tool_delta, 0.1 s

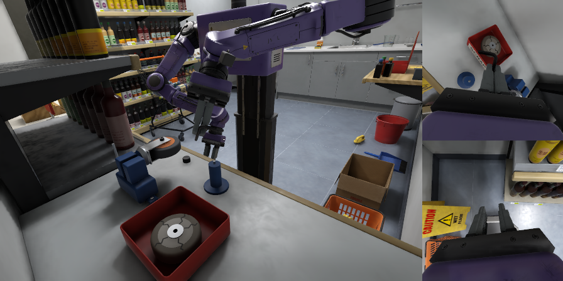R -50 506 800, -29 87 -41, -86 -4 52, 28. L -41 185 424, -28 73 -62, -94 -35 2, 6. Base. Camera 1252, -4 45 89, 100 8 0

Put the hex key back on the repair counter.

R500500500 L527463510511477532494 B500500500
